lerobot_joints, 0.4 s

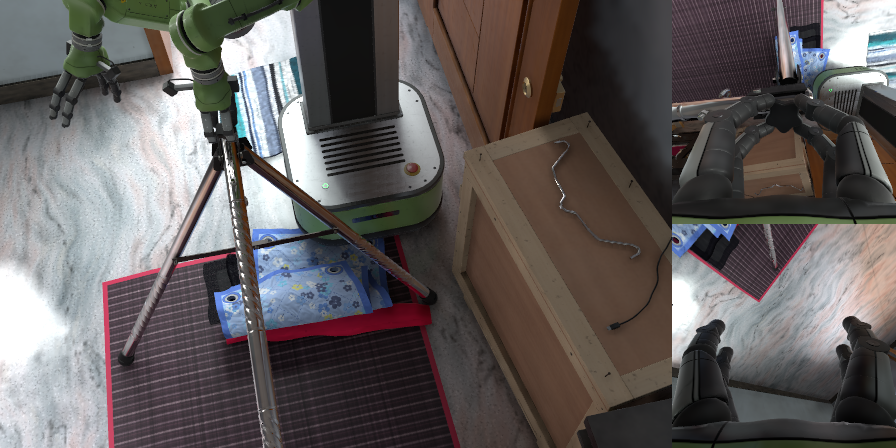R joints 77 -23 73 74 142 129 105, 217 -630 810, 22 -32 -92, 67 -64 38, 126, tips 18 -74 147, 18 74 147, -18 74 147, -18 -74 147. L joints -58 64 30 6 136 123 -173, 417 -334 881, 3 0 -100, -99 14 -3, 20, tips 19 18 146, 18 -18 145, -18 -19 146, -18 20 146. Torso joints 551. Camera 1465 -229 2064, -55 5 -84, 19 98 -6
{"right_j1.pos": 77.0, "right_j2.pos": -22.9, "right_j3.pos": 72.8, "right_j4.pos": 74.4, "right_j5.pos": 142.1, "right_j6.pos": 128.8, "right_j7.pos": 104.9, "right_grip.pos": 100, "right_thumb_x.pos": 18.4, "right_thumb_y.pos": -73.8, "right_thumb_z.pos": 146.7, "right_index_x.pos": 18.4, "right_index_y.pos": 73.7, "right_index_z.pos": 146.7, "right_middle_x.pos": -18.4, "right_middle_y.pos": 73.7, "right_middle_z.pos": 146.7, "right_ring_x.pos": -18.4, "right_ring_y.pos": -73.7, "right_ring_z.pos": 146.7, "left_j1.pos": -58.2, "left_j2.pos": 64.4, "left_j3.pos": 30.3, "left_j4.pos": 5.6, "left_j5.pos": 135.9, "left_j6.pos": 123.1, "left_j7.pos": -172.9, "left_grip.pos": 16, "left_thumb_x.pos": 19.1, "left_thumb_y.pos": 18.1, "left_thumb_z.pos": 145.6, "left_index_x.pos": 18.4, "left_index_y.pos": -17.9, "left_index_z.pos": 145.4, "left_middle_x.pos": -18.4, "left_middle_y.pos": -19.3, "left_middle_z.pos": 146.1, "left_ring_x.pos": -18.4, "left_ring_y.pos": 19.9, "left_ring_z.pos": 146.1, "t1.pos": 551.5}

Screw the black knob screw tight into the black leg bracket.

{"right_j1.pos": 77.1, "right_j2.pos": -22.9, "right_j3.pos": 72.7, "right_j4.pos": 74.4, "right_j5.pos": 142.2, "right_j6.pos": 128.8, "right_j7.pos": 104.9, "right_grip.pos": 100, "right_thumb_x.pos": 18.4, "right_thumb_y.pos": -73.8, "right_thumb_z.pos": 146.7, "right_index_x.pos": 18.4, "right_index_y.pos": 73.6, "right_index_z.pos": 146.7, "right_middle_x.pos": -18.4, "right_middle_y.pos": 73.6, "right_middle_z.pos": 146.7, "right_ring_x.pos": -18.4, "right_ring_y.pos": -73.6, "right_ring_z.pos": 146.7, "left_j1.pos": -58.2, "left_j2.pos": 64.9, "left_j3.pos": 29.7, "left_j4.pos": 5.6, "left_j5.pos": 135.8, "left_j6.pos": 123.0, "left_j7.pos": -172.7, "left_grip.pos": 22, "left_thumb_x.pos": 19.2, "left_thumb_y.pos": 22.6, "left_thumb_z.pos": 145.9, "left_index_x.pos": 18.4, "left_index_y.pos": -22.6, "left_index_z.pos": 145.4, "left_middle_x.pos": -18.4, "left_middle_y.pos": -24.3, "left_middle_z.pos": 146.4, "left_ring_x.pos": -18.4, "left_ring_y.pos": 24.5, "left_ring_z.pos": 146.5, "t1.pos": 551.6}
